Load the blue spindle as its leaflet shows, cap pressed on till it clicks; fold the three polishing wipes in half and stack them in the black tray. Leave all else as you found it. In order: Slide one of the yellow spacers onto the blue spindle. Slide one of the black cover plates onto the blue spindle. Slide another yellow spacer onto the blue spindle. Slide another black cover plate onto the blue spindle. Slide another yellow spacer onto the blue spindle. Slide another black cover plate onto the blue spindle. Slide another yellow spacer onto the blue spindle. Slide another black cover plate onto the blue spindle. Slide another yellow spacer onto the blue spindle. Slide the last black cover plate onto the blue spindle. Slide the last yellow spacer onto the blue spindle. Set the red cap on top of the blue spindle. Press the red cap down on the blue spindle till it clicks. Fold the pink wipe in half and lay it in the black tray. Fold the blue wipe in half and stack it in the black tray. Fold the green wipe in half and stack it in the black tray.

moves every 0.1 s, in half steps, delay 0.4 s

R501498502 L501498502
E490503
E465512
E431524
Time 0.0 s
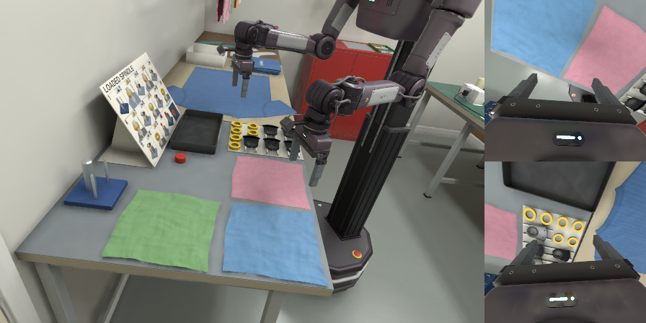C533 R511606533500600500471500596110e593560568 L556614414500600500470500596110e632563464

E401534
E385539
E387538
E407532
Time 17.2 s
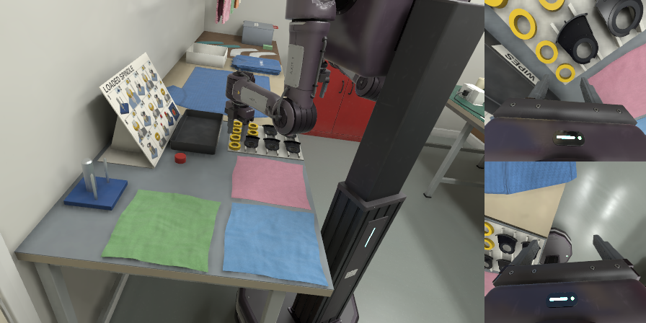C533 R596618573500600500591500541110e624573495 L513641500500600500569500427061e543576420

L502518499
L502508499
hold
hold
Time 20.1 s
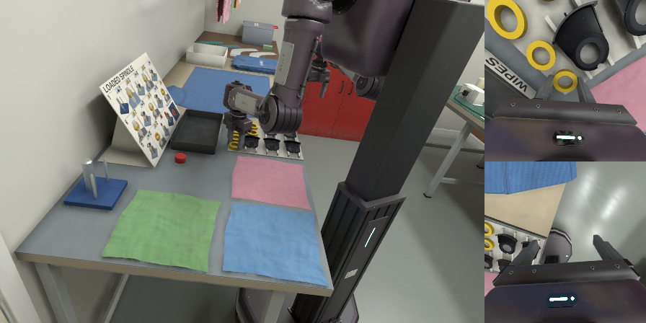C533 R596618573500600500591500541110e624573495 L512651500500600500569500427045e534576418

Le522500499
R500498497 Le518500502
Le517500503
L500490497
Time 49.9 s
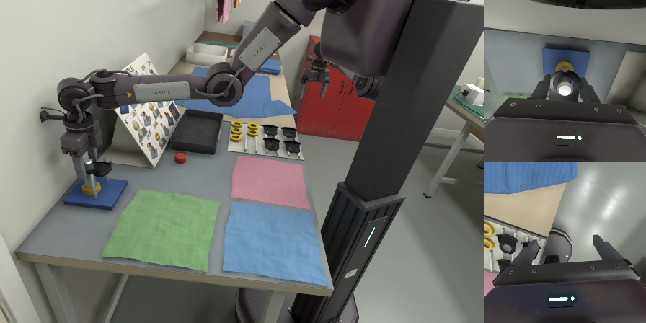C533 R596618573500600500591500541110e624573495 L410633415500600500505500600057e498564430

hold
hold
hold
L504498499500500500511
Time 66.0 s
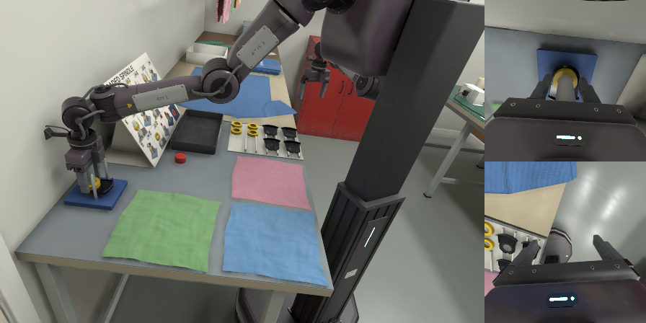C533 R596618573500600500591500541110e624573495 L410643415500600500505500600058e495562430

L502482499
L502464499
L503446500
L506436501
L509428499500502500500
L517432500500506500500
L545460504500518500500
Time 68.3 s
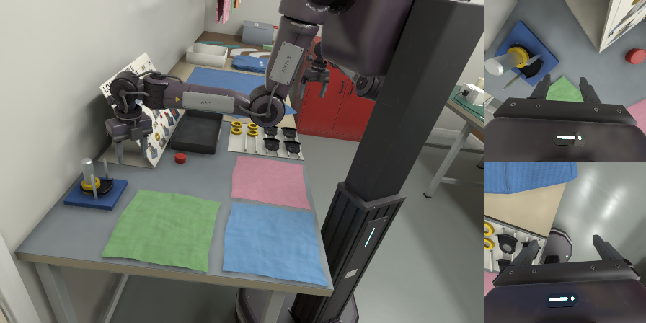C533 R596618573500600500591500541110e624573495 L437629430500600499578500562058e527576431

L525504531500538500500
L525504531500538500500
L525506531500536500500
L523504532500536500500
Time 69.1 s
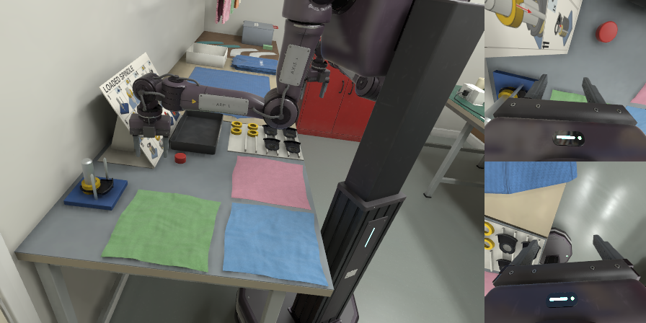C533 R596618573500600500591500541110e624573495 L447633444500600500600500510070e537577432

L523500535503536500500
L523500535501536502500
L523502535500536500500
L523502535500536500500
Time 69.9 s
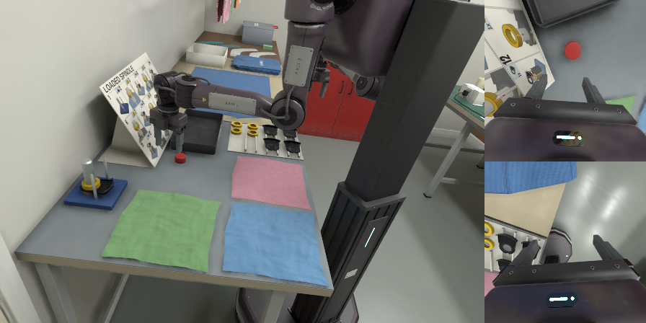C533 R596618573500600500591500541110e624573495 L457635460500600500589500455070e542577432

L524500537502536499500
L526500536502536499500
L527500535500536500500
L529500533501536502500
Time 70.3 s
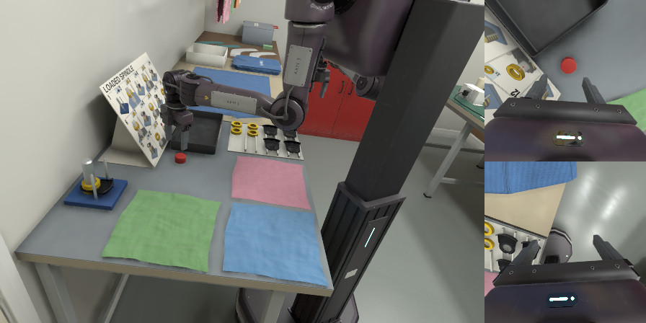C533 R596618573500600500591500541110e624573495 L461635469500600500572500431070e542577431

L531500532501536502500
L531500529500536500500
L533500528500536500500
L534500527502536499500
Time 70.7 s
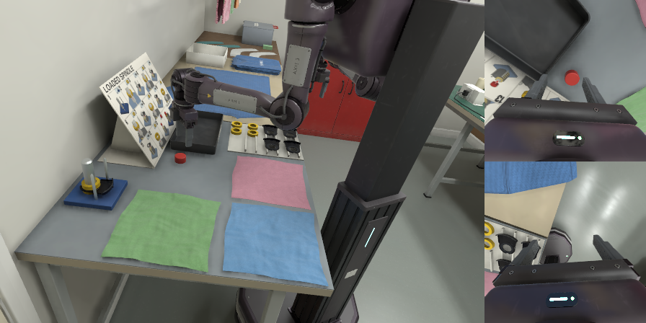C533 R596618573500600500591500541110e624573494 L467636477500600500550500414070e542577431

L536500526502536499500
L538500525500536500500
L539500524500536500500
L541500522500536500500
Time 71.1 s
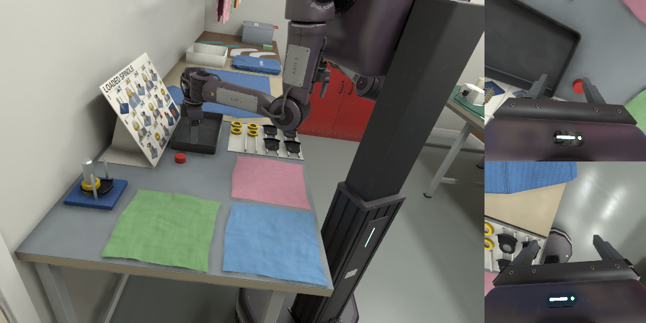C533 R596618573500600500591500541110e624573494 L473636484500600500524500403070e543577430

L544500520500538500500
L544500517500538500500
L548500515502536499500e509500489
L549500514502536499500e509500486
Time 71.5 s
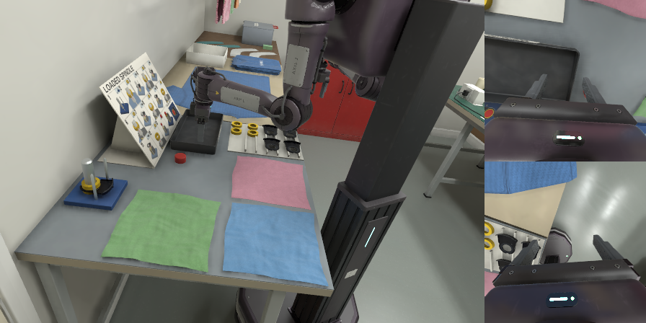C533 R596618573500600500591500541110e624573494 L481636490500600500496500400070e543577429

L554500513500536500500
L554502510500536500500
L556502509500536500500
L559502507500536500500
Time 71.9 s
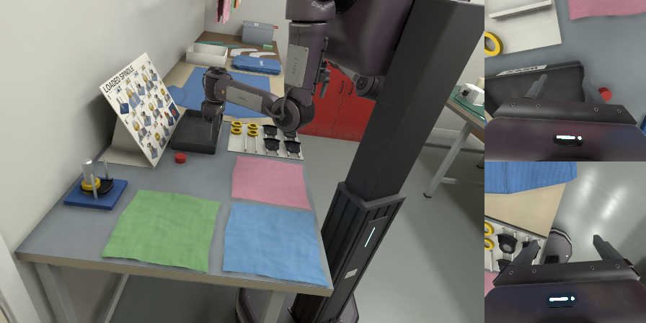C533 R596618573500600500591500541110e624573494 L491637494500600500467500405070e545577427

L560500504500536500500
L560500504500536500500
L561502505502536499500
L561502506502536499500
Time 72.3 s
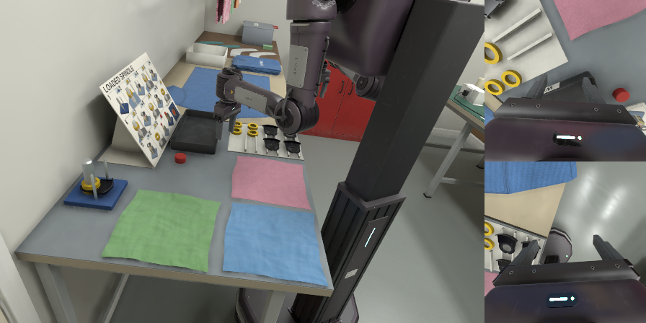C533 R596618573500600500591500541110e624573494 L503637497500600500442500418070e546577423

L561502505499536498500
L560502504499538498500
L561500505500538500500
L561500506500536500500
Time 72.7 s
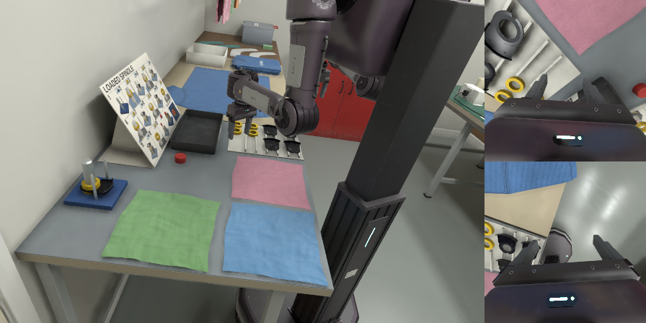C533 R596618573500600500591500541110e624573494 L516638499499600500422500438070e544576419

L560502504500536500500
L560502504502536499500
L558502505502534499500
L554508506500532500500
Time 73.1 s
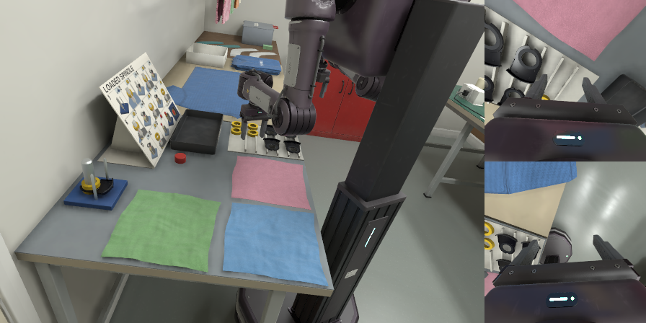C533 R596618573500600500591500541110e624573495 L530638500500600500407500463070e542576418

L547518503500528500500
L530532501500518500500
L512542499
L503540498500502497500e463496510
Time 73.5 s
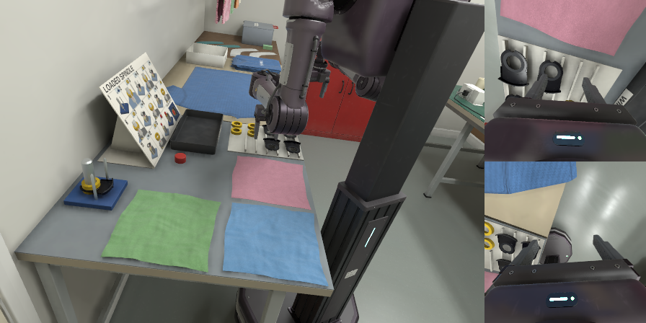C533 R596618573500600500591500541110e624573495 L543639501500600500401500490070e538576419

L502532499
L500518497
hold
hold
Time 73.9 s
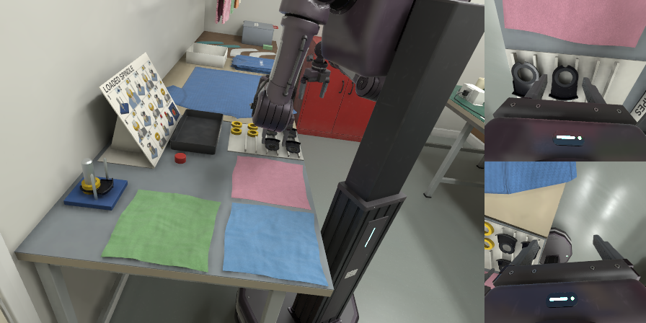C533 R596618573500600500591500541110e624573495 L550645502499600500400499504070e528576423

hold
hold
hold
L499502498
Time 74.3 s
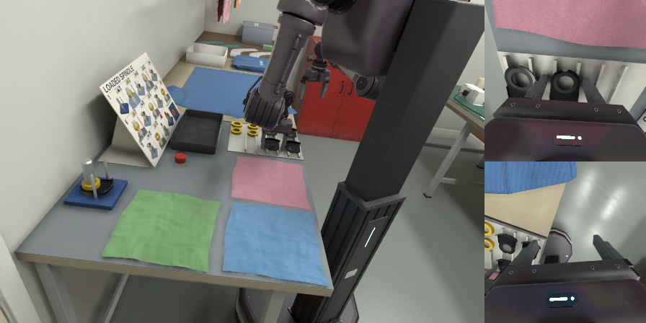C533 R596618573500600500591500541110e624573494 L550650502500600500400500504070e524575424

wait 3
L500498500500500500460
L500498500500500500460
L502500499501500502460
L500500497
L500498497500500500460
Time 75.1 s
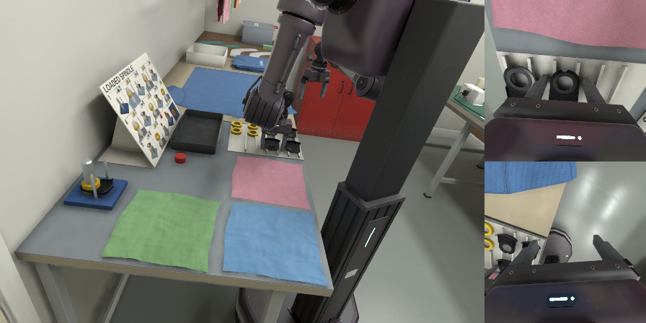C533 R596618573500600500591500541110e624573494 L550650502500600500400500504070e524575424

L502498499500500500490
L502500499500500500490
L499500498500500500490
hold
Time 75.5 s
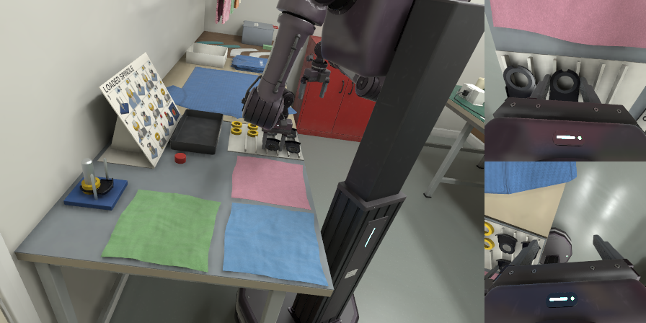C533 R596618573500600500591500541110e624573494 L549650502500600501400500504057e523575424

hold
hold
hold
L502484499
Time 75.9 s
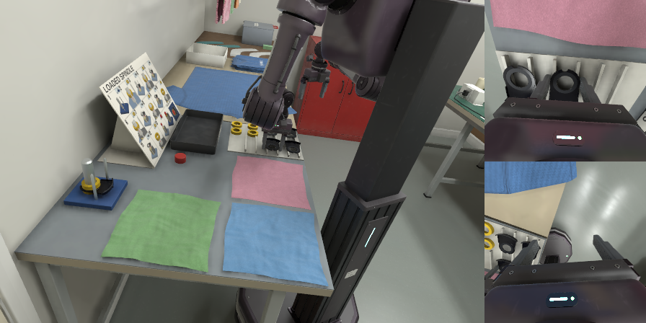C533 R596618573500600500591500541110e624573494 L549650502500600500400500504057e524575424

L500468497
L493456497500494500500
L482452496500486500500
L464466494498478501500
L450484492498470501500
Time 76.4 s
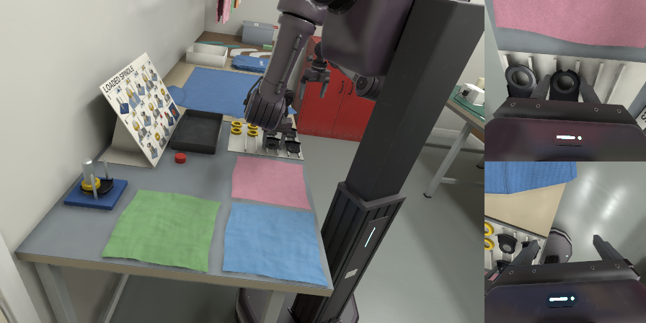C533 R596618573500600500591500541110e624573494 L549648502500600500400500504057e525575423

L443492492500466500500
L441494493500464500500
L441496493500464500500
L441496493501464502500
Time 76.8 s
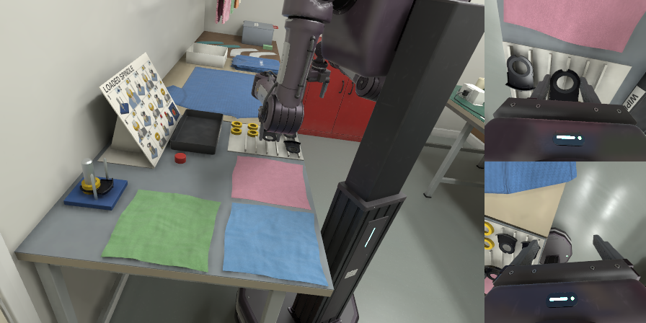C533 R596618573500600500591500541110e624573494 L544640502500600500400500491057e536576420

L443496492501464502500
L441496491500464500500
L441496491500464500500
L443496492498464501500
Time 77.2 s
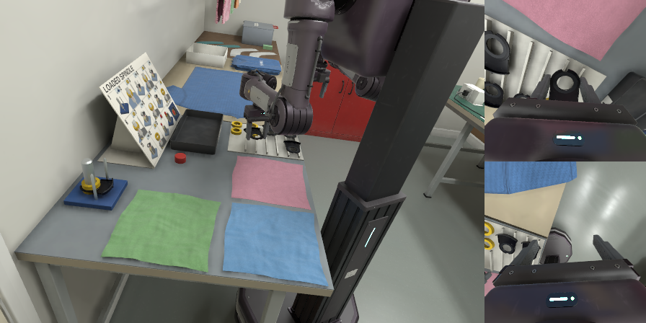C533 R596618573500600500591500541110e624573495 L530639500501600500407501464057e541576418

L441494493498464501500
L442494495501464502500
L443496492501464502500
L443494492500464500500
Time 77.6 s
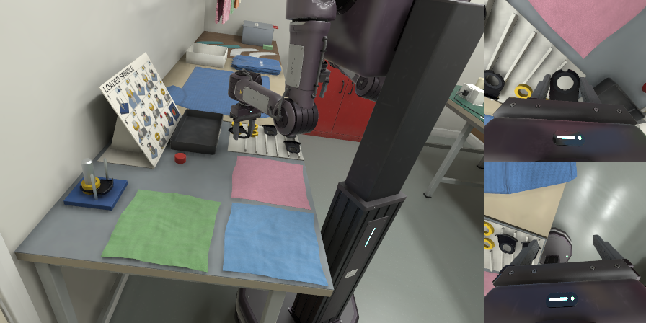C533 R596618573500600500591500541110e624573494 L517638498501600500420501440057e544576420

L444494491500464500500
L447496489498464501500
L448496486500464503500
L451494484501464502500
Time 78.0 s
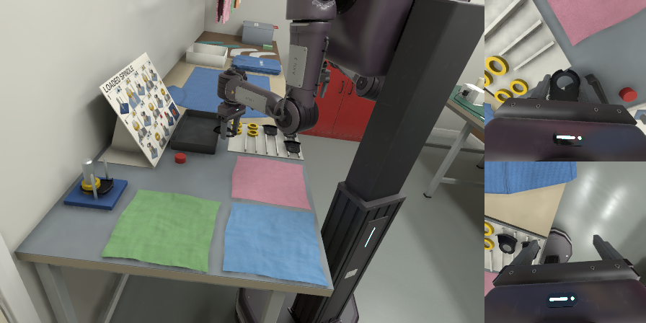C533 R596618573500600500591500541110e624573494 L504638497500600500440500420057e545577423

L454494481500464500500
L459496480500464500500
L459496478500464500500
L459496478501464502500
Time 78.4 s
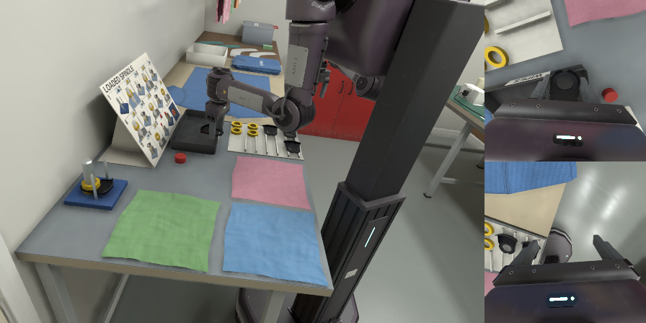C533 R596618573500600500591500541110e624573494 L492637495500600500465500406057e545577427

L462496475501464502500
L463496473498464501500
L467496472498464501500
L469496471500464500500
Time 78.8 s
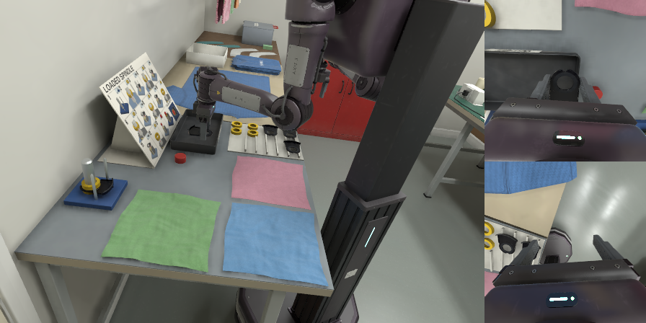C533 R596618573500600500591500541110e624573494 L482636491501600500493500400057e544577430

L471496469500464500500
L471496469500464500500
L472496468500464500500
L475496466500464500500
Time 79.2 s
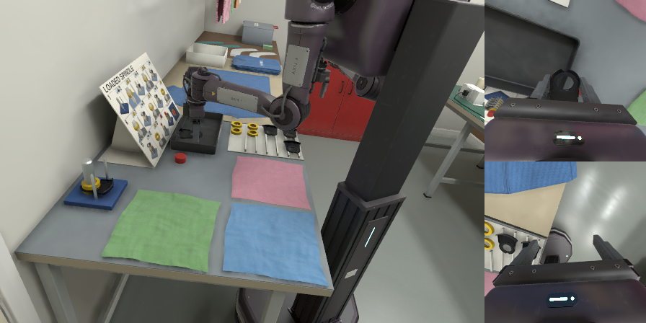C533 R596618573500600500591500541110e624573494 L474636485500600500521500402057e543577431

L476496463498464501500
L476496463500464503500
L477496462501464502500
L480496462500464500500
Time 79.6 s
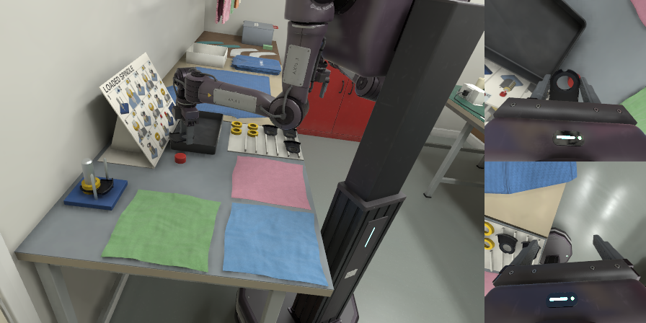C533 R596618573500600500591500541110e624573494 L467635478501600500547500412057e542577432

L482496461500464500500
L482496461500464500500
L482496461500464500500
L480496462498464501500
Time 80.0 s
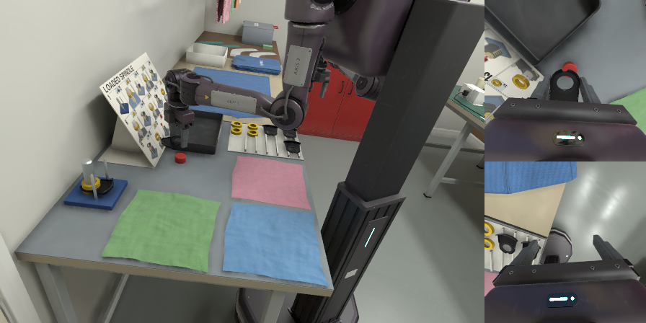C533 R596618573500600500591500541110e624573494 L462635470500600501570500429057e542577432

L479494461498464501500
L481494460500464500500
L480494462500464500500
L481494464500464500500
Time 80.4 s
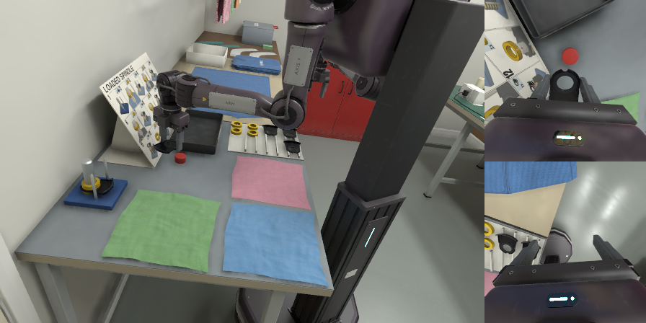C533 R596618573500600500591500541110e624573494 L457634461500600500587500451057e542577433

L480494462500464500500
L481494464500464500500
L481492464498464501500
L481492464498464501500
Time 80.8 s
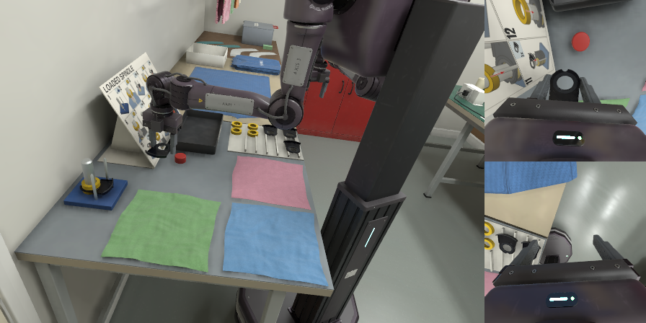C533 R596618573500600500591500541110e624573494 L452633453500600500597500477057e540577433

L481492464500464500500
L481492467500464500500
L478490466500464500500
L478490466500464500500
